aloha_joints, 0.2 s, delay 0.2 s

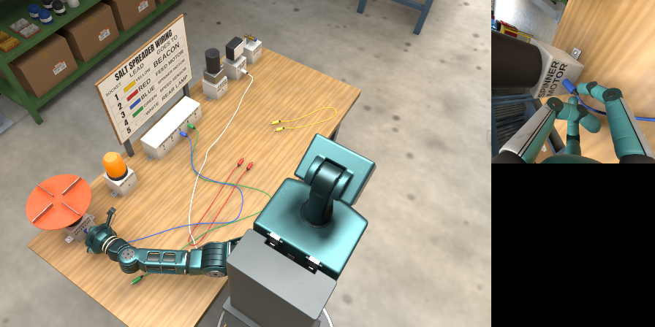R joints -122 44 49 98 35 82, -192 663 46, 3 74 -67, -3 -67 -74, 25, tips 0 29 104, 14 8 152, -14 8 152. Torso joints 575. Base. Camera -379 -94 1320, 47 31 -83, 56 -83 0
[-2.135, 0.770, 0.854, 1.713, 0.616, 1.425, 0.17, 0.000, 0.029, 0.104, 0.014, 0.008, 0.152, -0.014, 0.008, 0.152, 0.575, 0.000, 0.000, 0.000]

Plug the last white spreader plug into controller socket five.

[-2.145, 0.734, 1.006, 1.862, 0.650, 1.240, 0.17, 0.000, 0.029, 0.105, 0.014, 0.008, 0.152, -0.015, 0.009, 0.152, 0.575, 0.000, 0.000, 0.000]
